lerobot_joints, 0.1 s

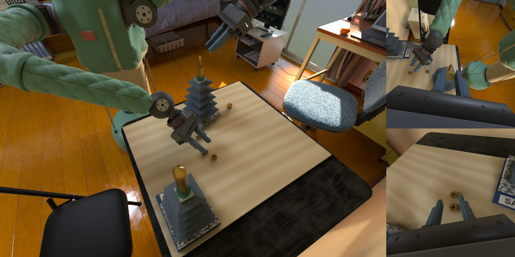R joints 103 -3 -115 86 -119 29 60, 793 400 802, 42 61 -67, 82 -57 0, 37. L joints 0 130 -13 112 -2 64 -99, 593 465 1057, 6 -74 -67, -100 -9 0, 21. Torso joints 487. Camera 1132 310 1319, -63 9 -77, 19 98 -4
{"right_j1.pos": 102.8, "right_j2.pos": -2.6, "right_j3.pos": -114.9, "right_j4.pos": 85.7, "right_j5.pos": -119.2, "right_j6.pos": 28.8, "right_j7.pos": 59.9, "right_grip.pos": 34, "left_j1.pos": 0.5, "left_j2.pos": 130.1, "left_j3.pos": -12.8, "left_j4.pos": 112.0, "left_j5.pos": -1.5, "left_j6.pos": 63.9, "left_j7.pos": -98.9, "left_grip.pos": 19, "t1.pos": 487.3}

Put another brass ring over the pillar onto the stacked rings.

{"right_j1.pos": 102.5, "right_j2.pos": -2.7, "right_j3.pos": -114.9, "right_j4.pos": 85.7, "right_j5.pos": -119.6, "right_j6.pos": 28.9, "right_j7.pos": 60.0, "right_grip.pos": 34, "left_j1.pos": 0.4, "left_j2.pos": 130.1, "left_j3.pos": -12.5, "left_j4.pos": 112.3, "left_j5.pos": -1.5, "left_j6.pos": 63.6, "left_j7.pos": -98.7, "left_grip.pos": 14, "t1.pos": 487.1}
